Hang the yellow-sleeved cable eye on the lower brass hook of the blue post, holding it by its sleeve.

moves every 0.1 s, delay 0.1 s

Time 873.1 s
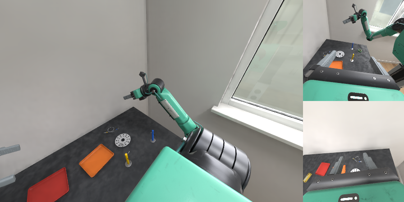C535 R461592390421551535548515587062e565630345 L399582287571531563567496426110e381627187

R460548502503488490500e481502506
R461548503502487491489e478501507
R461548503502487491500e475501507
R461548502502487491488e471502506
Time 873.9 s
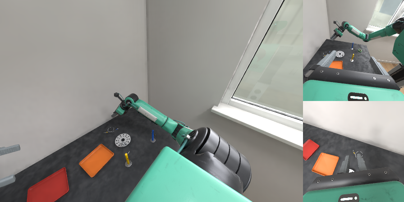C535 R428635393430570510515501599024e545632349 L399582286571531563567496426110e382627187

R466552499501486493500e462501500
R469552498501486493500e461501499
R474546497501488495500
R479540497501490496500
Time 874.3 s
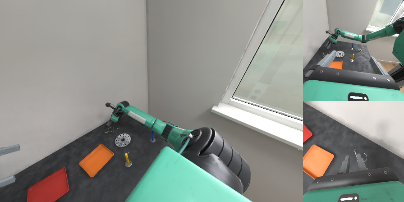C535 R414658393437577497494500600024e530632349 L399582286571531563567496426110e382627186

R485531497501493497500
R490523497500495498500
R493515498
R496509499
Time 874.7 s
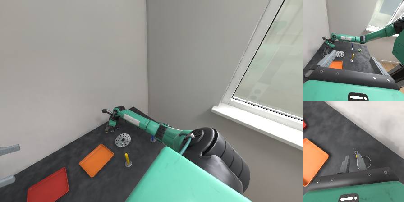C535 R408671393441580490484500599024e520632348 L399582286571531563567496426110e382627187

R498504499
R500500499
hold
hold
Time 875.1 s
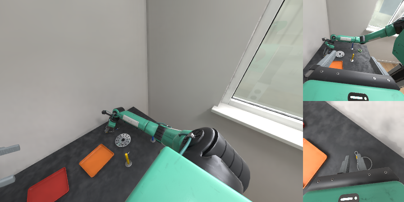C535 R407673392441580491485500599024e519632348 L399582286571531563567496426110e382627187

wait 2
R501498499
R501497498
hold
R501499499
hold
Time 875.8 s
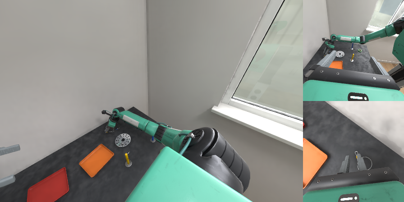C535 R407673392440580491485500599024e519632348 L399582286571531563567496426110e382627187

hold
R498503500501503500493
R496507502501506500500
R494512503500508500500
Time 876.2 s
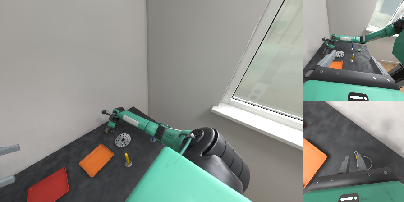C535 R407674393440580492486500599021e519633347 L399582286571531563567496426110e382627187

R494515503500509500500
R495514501500506500500
R498510500500503500500
R500506500
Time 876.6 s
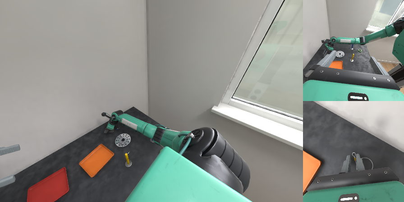C535 R404680394440580498497500600017e516634345 L399582286571531563567496426110e382627187

R500504499
R500502499
R500501499
hold
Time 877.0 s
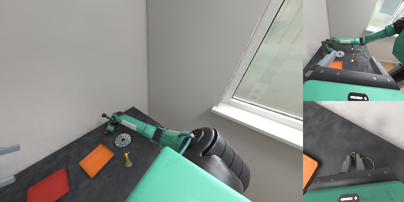C535 R404682394440580499498500600017e516635345 L399582286571531563567496426110e382627187

hold
R501499500500500500493
Re495501497
R501499499500500500495
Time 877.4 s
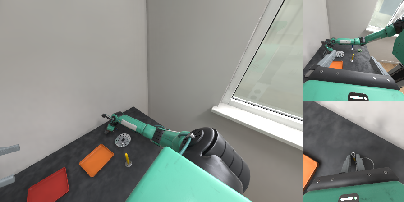C535 R404683394440580499498500600014e516635345 L399582286571531563567496426110e382627187

R501499498500500500497
R501499499500500501497
R501499500
hold
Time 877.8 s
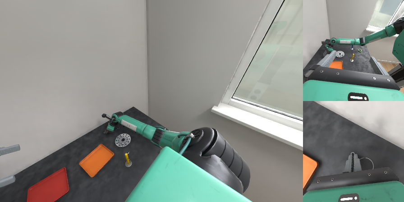C535 R404683394440580499498500600004e515635344 L399582286571531563567496426110e382627187

R500498500500500500497
R500498499500500500504
hold
hold
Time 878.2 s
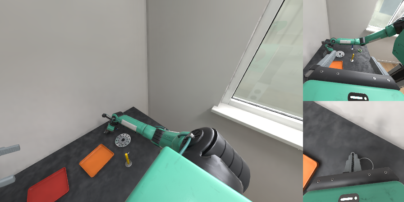C535 R404683394440580499498500600004e515635344 L399582286571531563567496426110e382627187

hold
hold
R502491499
R503482499
R506471498
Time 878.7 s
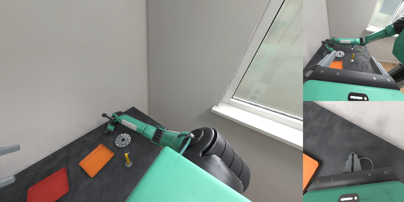C535 R404680394440580499498500600004e516635344 L399582286571531563567496426110e382627187

R510462497500501500500
R516454497500502500500
R519450496500502501500e518494509
R523450496500502501500e519494508
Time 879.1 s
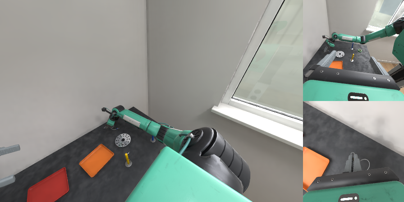C535 R409664393439580501500499600004e522633348 L399582286571531563567496426110e382627187

R528453497e522493509
R537460501500502501500
R544468505
R550479508499502501500
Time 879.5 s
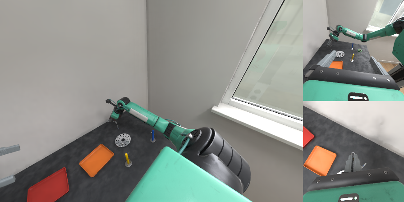C535 R422645393438579503503499600004e534631351 L399582286571531563567496426110e382627187

R553488510
R554495512500502500500e545493497
R554498513500502500500e545493494
R554500513500502501500e545491492
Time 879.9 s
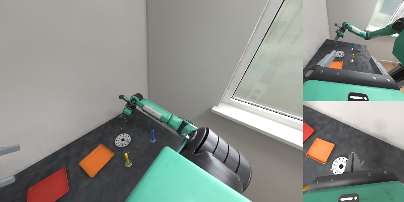C535 R444641397438578504506499600004e553627352 L399582286571531563567496426110e382627186

R555500513500502501500e545490491
R555500512500502500500e542490489
R554500512500502500500
R554500513500502500500
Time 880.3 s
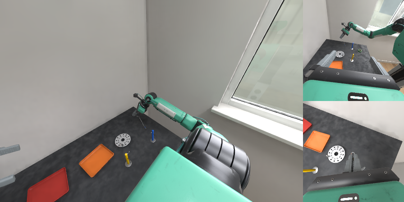C535 R467640403437577506509499600004e573623347 L399582286571531563567496426110e381627187

R554500512500502500500e532494482
R555500510500503500500
R555501507500503501500
R554502498500502501500
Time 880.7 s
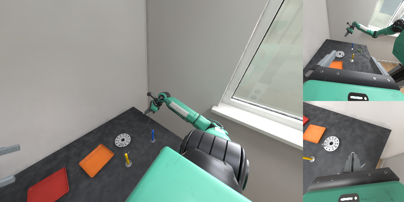C535 R490640408436577508512499599004e588620339 L399582286571531563567496426110e381627187

R552503488500502500500e523508466
R546503474500502500500e522512459
R539504463500502500500e521513453
R531505455500502500500
